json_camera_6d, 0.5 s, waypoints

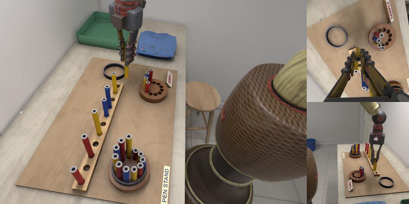R -98 -162 648, -11 65 75, 87 42 -24, 14. Camera 553, 10 -65 -75
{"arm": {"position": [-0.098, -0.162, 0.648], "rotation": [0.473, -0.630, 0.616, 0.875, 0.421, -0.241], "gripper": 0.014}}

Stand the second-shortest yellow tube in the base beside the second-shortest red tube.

{"arm": {"position": [0.001, -0.182, 0.684], "rotation": [0.885, -0.286, 0.366, 0.454, 0.701, -0.550], "gripper": 0.010}}
